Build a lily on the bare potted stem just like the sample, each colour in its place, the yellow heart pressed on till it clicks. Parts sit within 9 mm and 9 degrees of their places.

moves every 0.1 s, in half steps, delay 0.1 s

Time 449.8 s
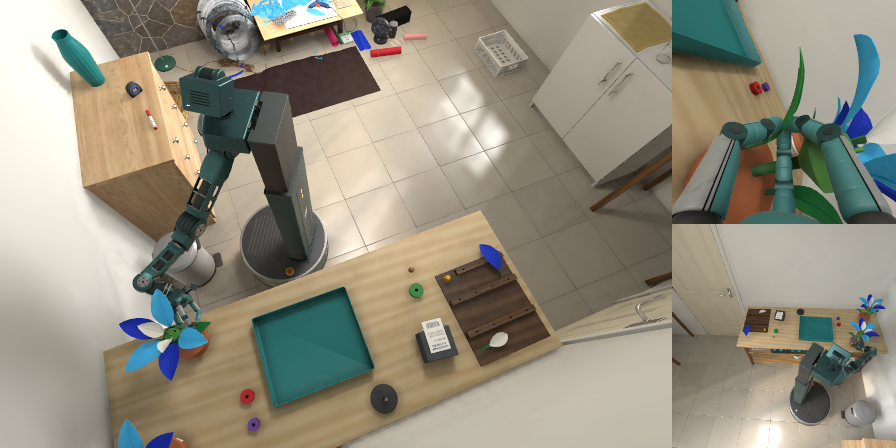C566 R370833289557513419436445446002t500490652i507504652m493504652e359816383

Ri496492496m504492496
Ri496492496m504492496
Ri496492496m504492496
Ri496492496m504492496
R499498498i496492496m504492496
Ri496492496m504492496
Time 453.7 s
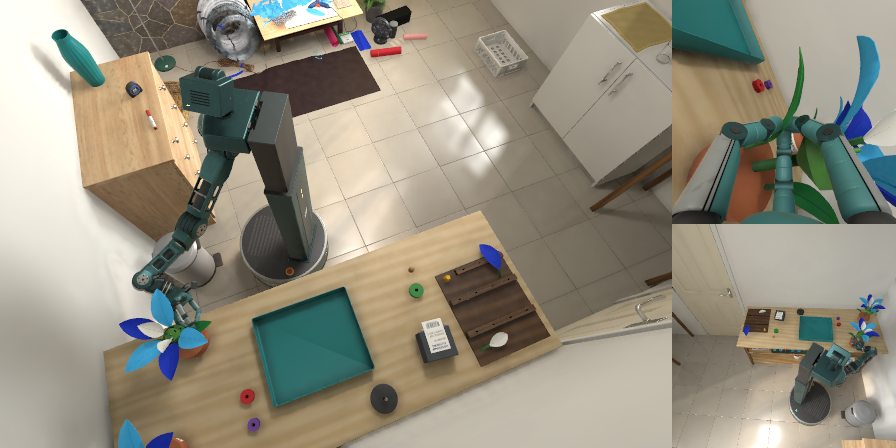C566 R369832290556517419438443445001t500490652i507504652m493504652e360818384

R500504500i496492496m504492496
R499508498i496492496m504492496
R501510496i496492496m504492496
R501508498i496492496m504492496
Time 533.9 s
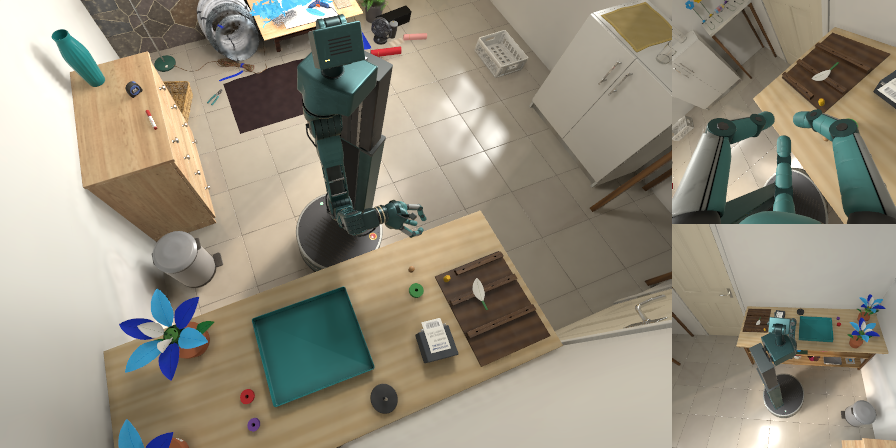C566 R571785369580560503454565440028t500478652i519511652m481511652e504813395

B536503587
R502500501 B537503588
B537504587
B537504586
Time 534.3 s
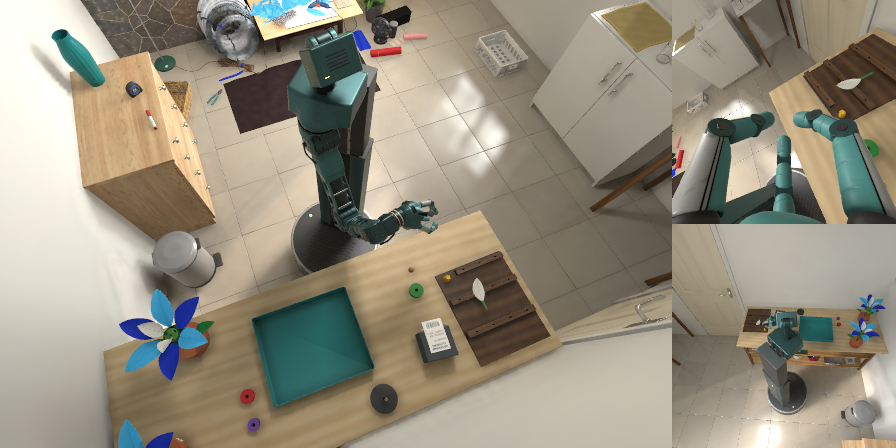C566 R583785375577560522469565431028t500478652i519511652m481511652e511813384

B536504582
B533503575
B531503569
B528503561
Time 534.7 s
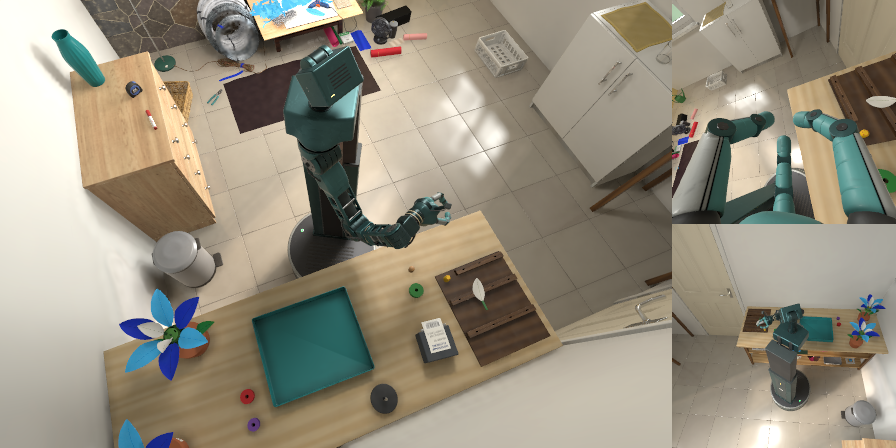C566 R593785383570560539486565426028t500478652i519511652m481511652e521813375

B524502553
R500500500 B520502542
B516502533
R500498500 B511502523
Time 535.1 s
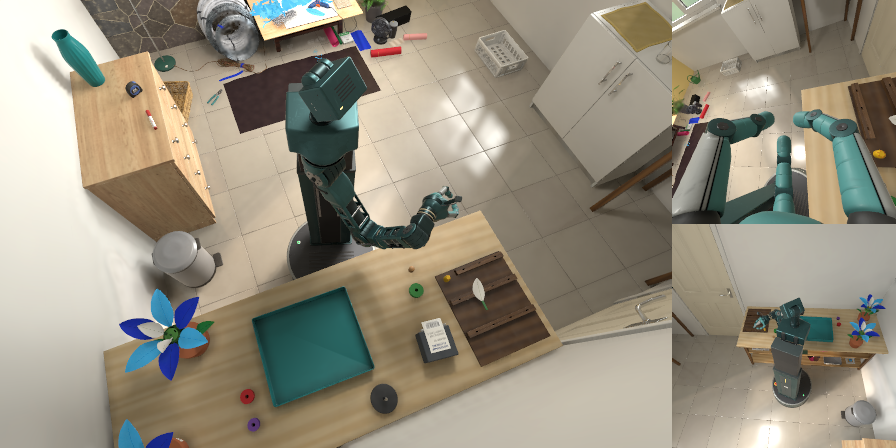C566 R598785390563560550498565424028t500478652i519511652m481511652e527813371

B506501511
R497500499
hold
hold
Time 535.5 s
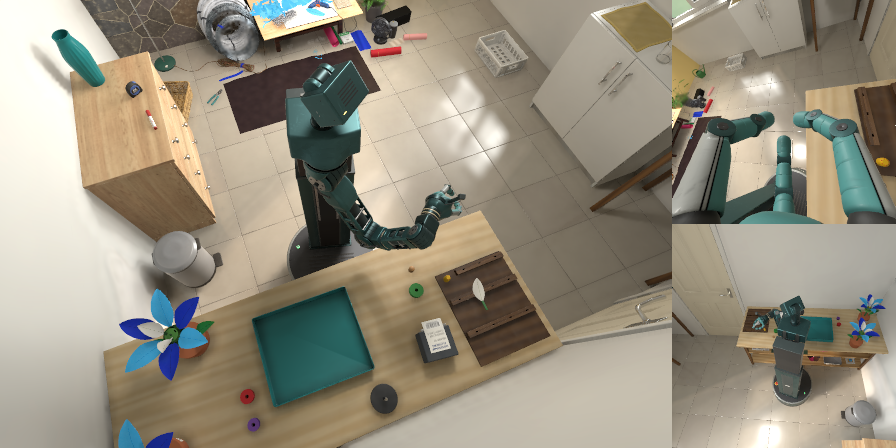C566 R599785390562560551500565424028t500478652i519511652m481511652e528813370

hold
hold
R512518492492508503500t500498500i502501500m498501500 B500500500
R525536486484516508500t500492500i507504500m493504500
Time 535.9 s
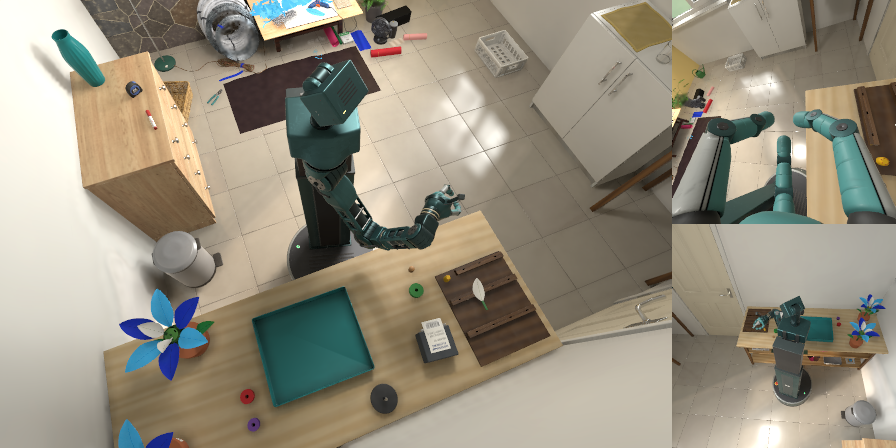C566 R599785390562560551499565424028t500478652i519511652m481511652e528813371

R533548481477524512500t500491500i508505500m492504500
R536554474473528513500
R537560464468532513500
R540566455464536514500
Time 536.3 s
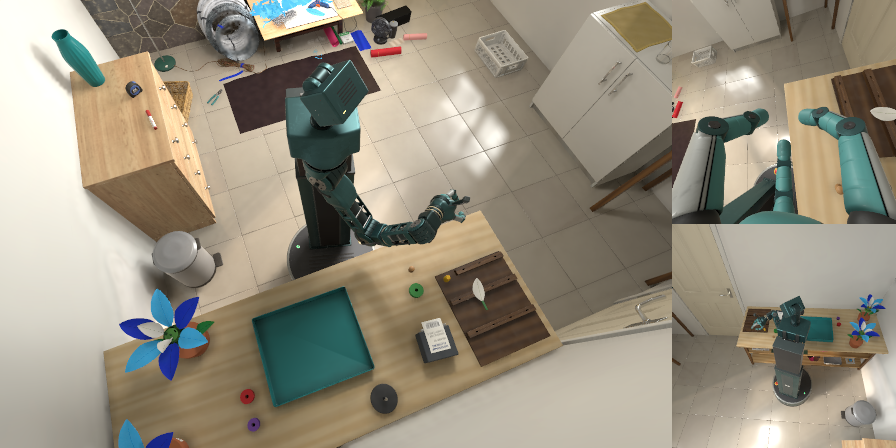C566 R606797385563573527480550416045t500469652i526515652m474515652e529814375

R545574447464538514500
R551582443464536511500
R551588443466532510500
R551592443466528510500
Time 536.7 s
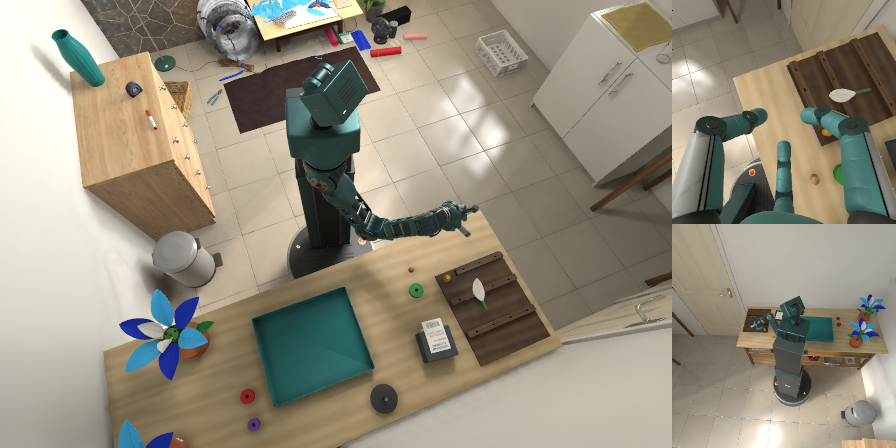C566 R616814372558581491453524415046t500469652i527516652m473516652e529815380

R548596442464526511500
R546596442461528513500
R543590446458526513500
R538580452457522511500
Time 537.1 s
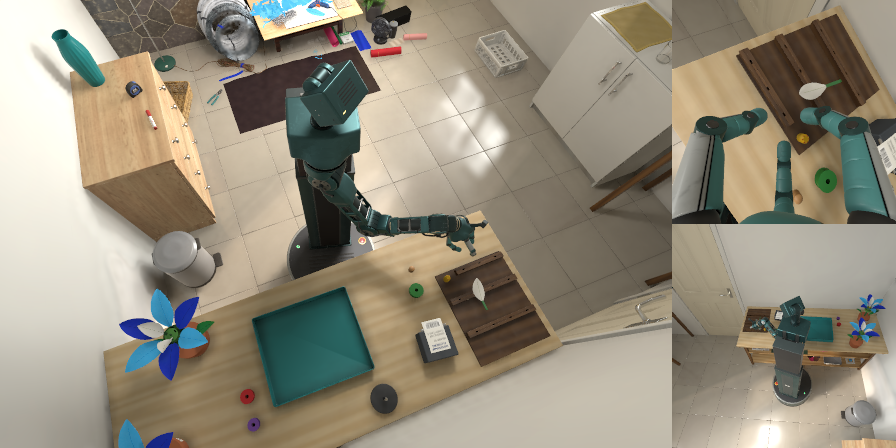C566 R626834359545579459436496424046t500469652i527516652m473516652e531815385

R533568459459516510500
R530556466462510508500
R528544470472504504500
R524538470484500501500
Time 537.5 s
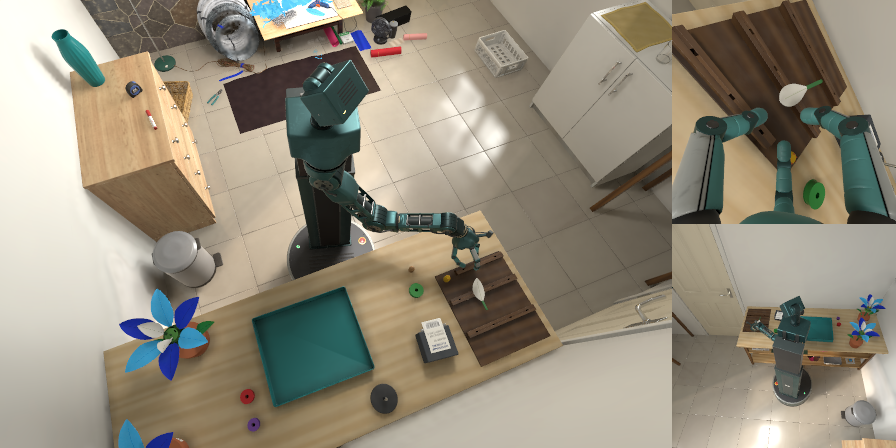C566 R633847350534566433430471435046t500469652i527516652m473516652e537812387

R518532469493500500500
R510526472
R506514484
R501504494
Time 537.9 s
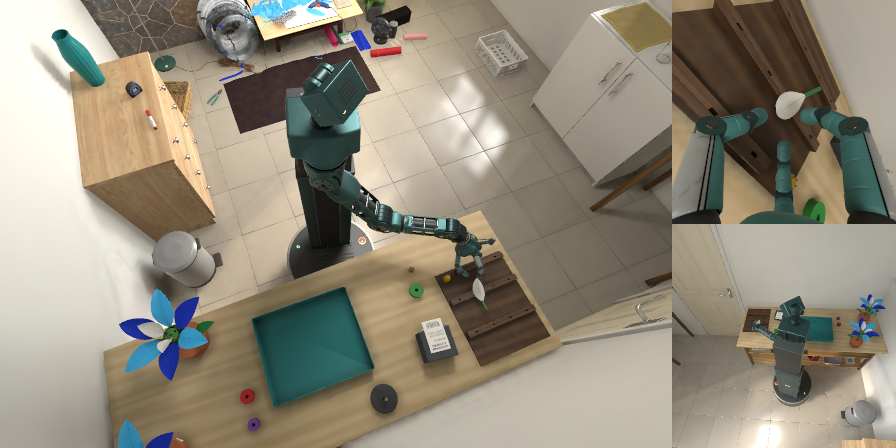C566 R636854344533563430429467437046t500469652i527516652m473516652e540810385

hold
hold
hold
hold
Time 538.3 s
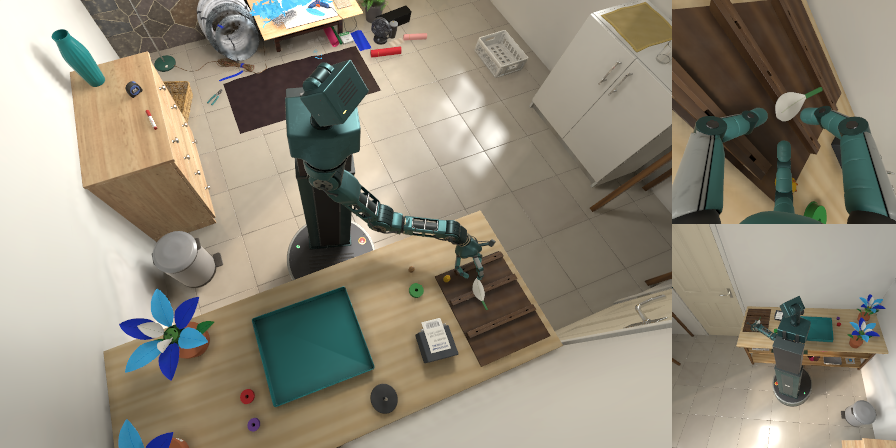C566 R636854343534563430430467437046t500469652i527516652m473516652e540810385

R506510491498500501500
R510520482497500499500
R513522475
R511522476
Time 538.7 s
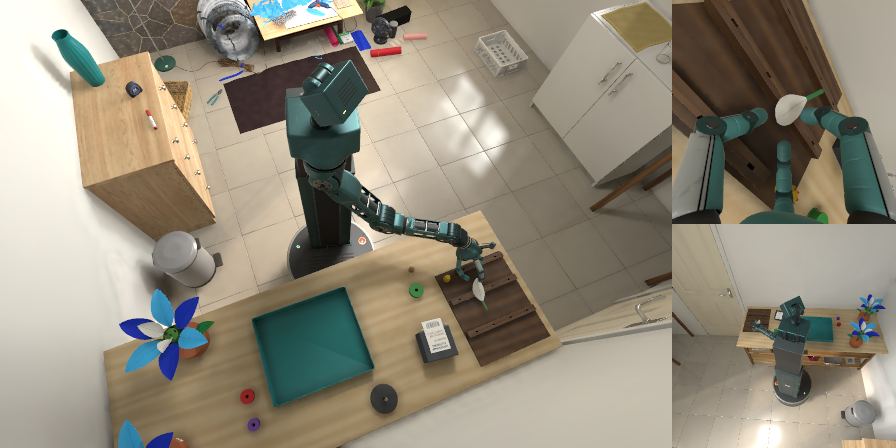C566 R638857340533562429429466438046t500469652i527516652m473516652e542808383

R512518478
R508516483
R507510488
R503506493
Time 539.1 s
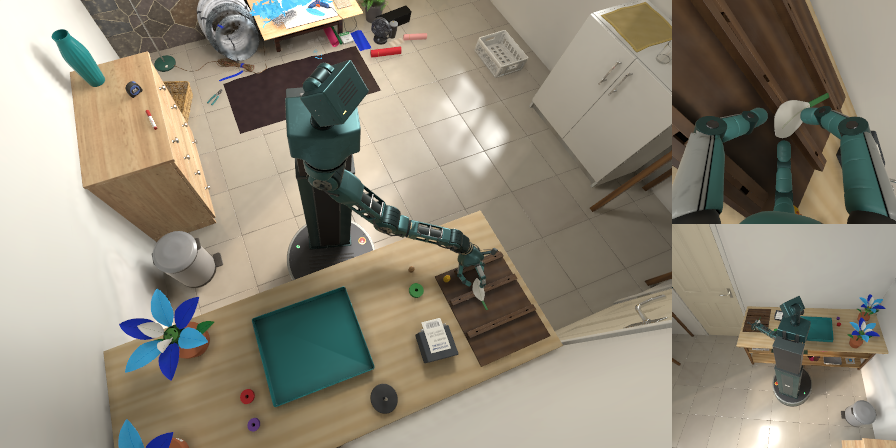C566 R640860336534562429429467438046t500469652i527516652m473516652e546804381

R501502494
hold
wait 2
Rt500505500i496498500m504498500
hold
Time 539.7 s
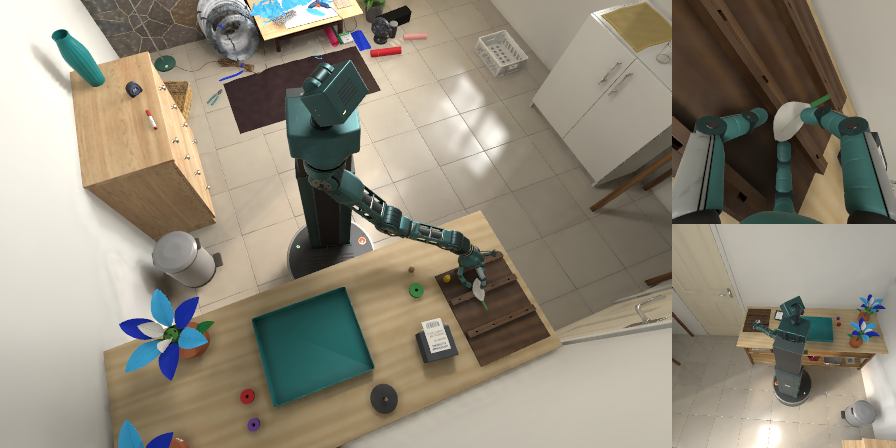C566 R640861336534562429429467437046t500469652i527516652m473516652e546804381

Rt500505500i496498500m504498500
Rt500505500i496498500m504498500
Rt500505500i496498500m504498500
Rt500505500i496498500m504498500
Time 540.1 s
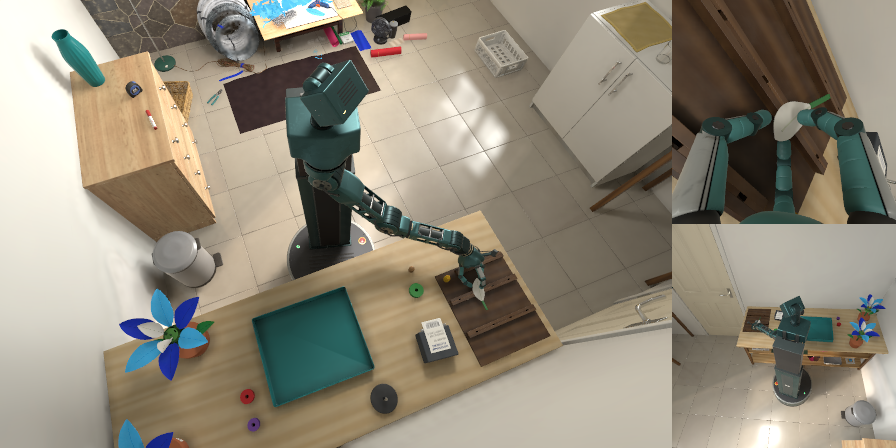C566 R640861336534562429429467437034t500475652i522513652m478513652e546804381

Rt500505500i496498500m504497500
Rt500505500i496498500m504497500
Rt500505500i496498500m504497500
Rt500505500i496498500m504497500
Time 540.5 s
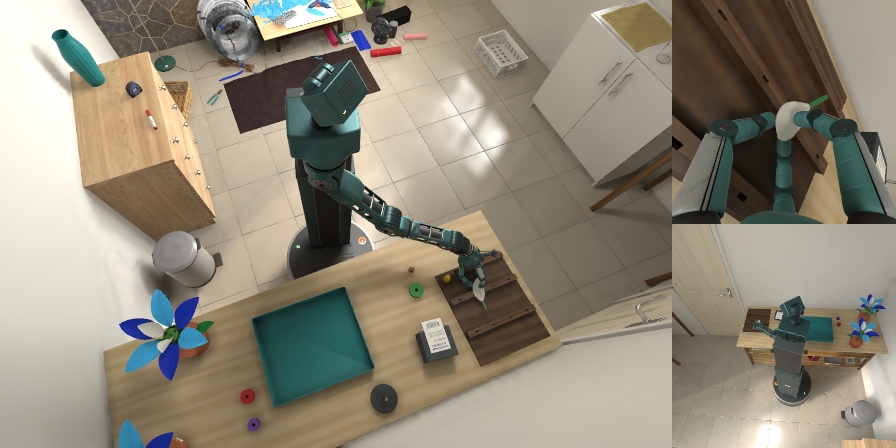C566 R640861336534562429429467437023t500482652i518510652m482510653e546804381

Rt500505500i496498500m504497500
Rt500505500i496497500m505497500
Rt500505500i496497500m505497500
Rt500505500i496497500m505497500
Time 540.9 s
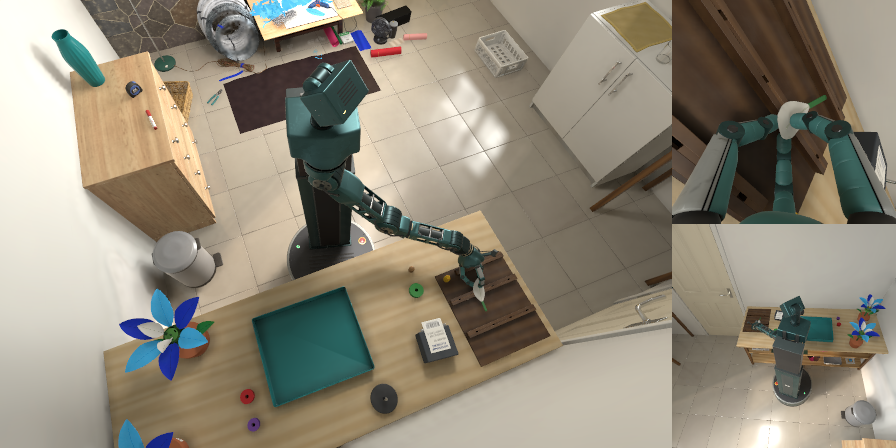C566 R640861336534562429429467437012t500488652i514508653m487507653e546804381

Rt500505500i499500500m505497500
Rt500505500m506497499
Rt500505500m506496499
Rt500502499i496498498m503498498
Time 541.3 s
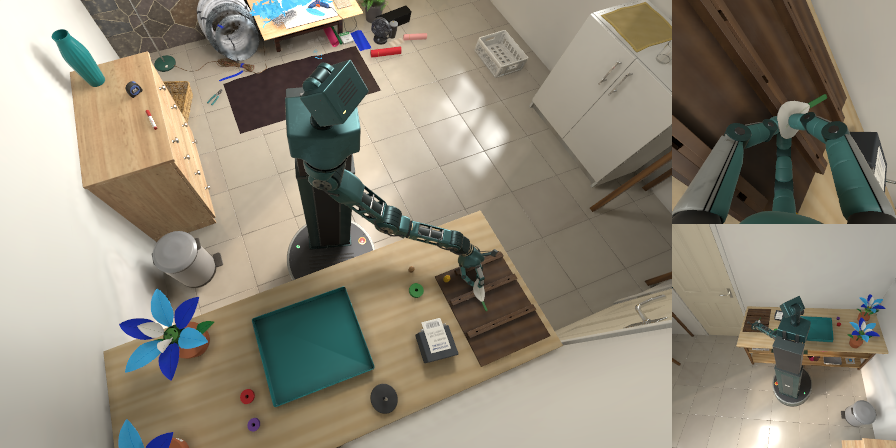C566 R640861336534562429429467438005t500493653i514508653m491505653e546804381

Rt500504497i491495496m507496496
Rt500507495i487493494m511494493
R500496500t500508495i487493493m512493492
R498488501
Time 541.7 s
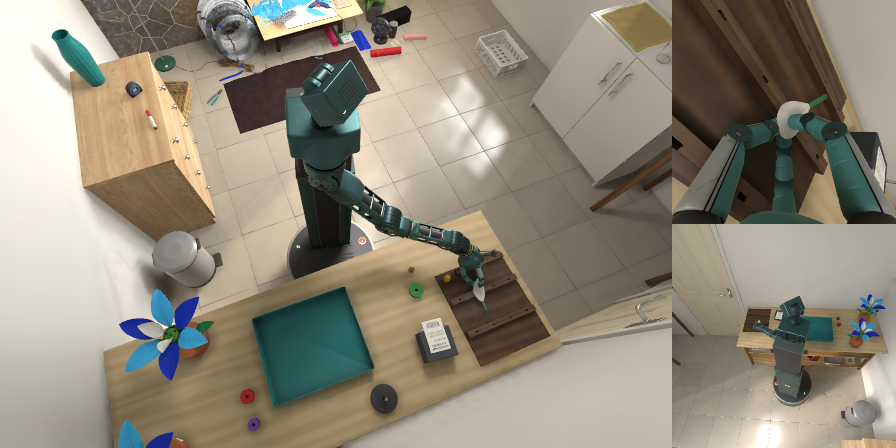C566 R640861335534562429429467438002t500494652i512507653m493504653e546804381

R499480503
R501472502
R500466500
R499464498t500506497i490494495m509495495
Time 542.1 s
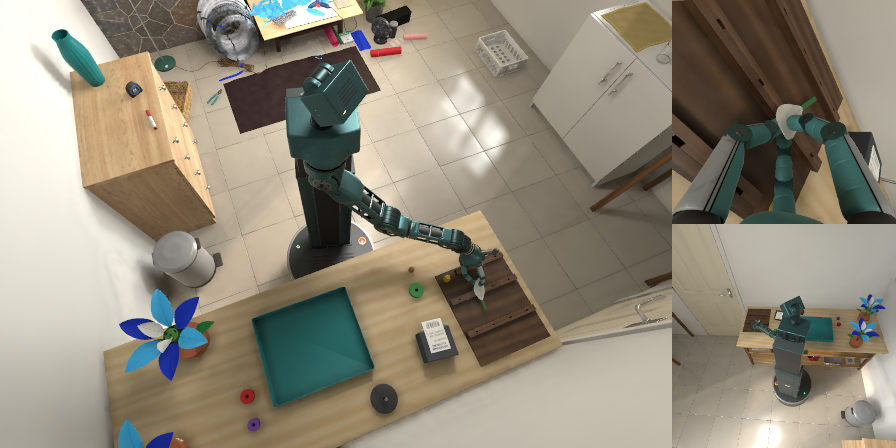C566 R640856336534562429429467437001t500494652i511506652m493504652e545805381

R499472498t500505498i492495496m507496496
hold
R500498500
hold
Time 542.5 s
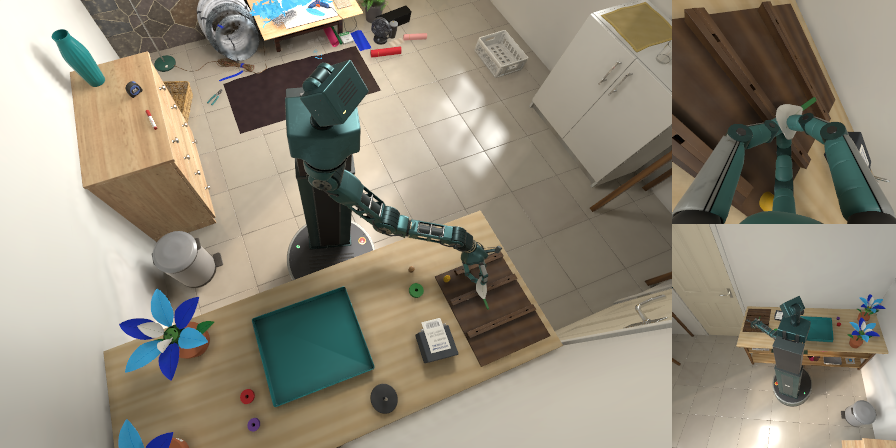C566 R640851336534562429429467437001t500494652i511506652m493504652e544806381

hold
E492500
E471499
E440499
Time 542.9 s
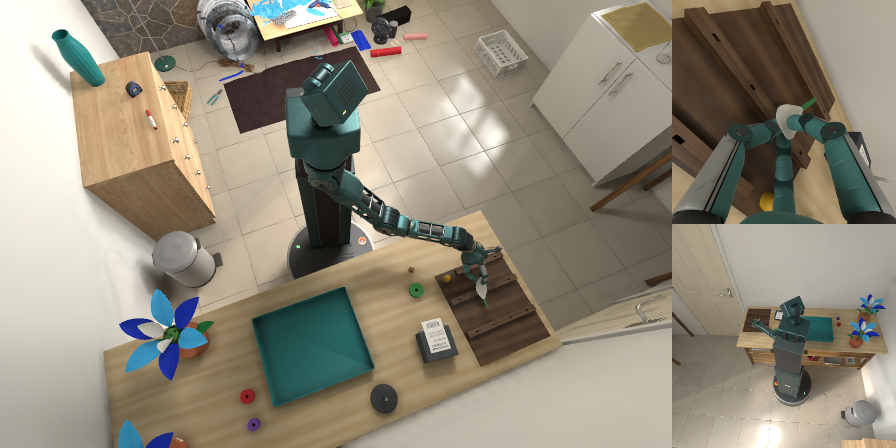C566 R640851336534562429429467437001t500494652i511506653m493504652e544805381

E406498
E378498
E361498
E357498
